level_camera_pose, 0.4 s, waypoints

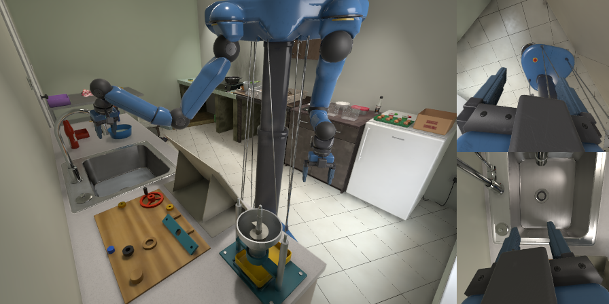R -557 369 910, -28 93 25, 66 0 75, 52. L 380 556 791, -2 99 -10, -98 0 19, 94. Base. Camera 634, -1 46 89, 100 2 0
R361592478472593525566500575052 L595639448498599490402500519094 B500500500

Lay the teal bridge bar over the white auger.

R362591477471592525566500575052 L596639447498599490402500519094 B528572566
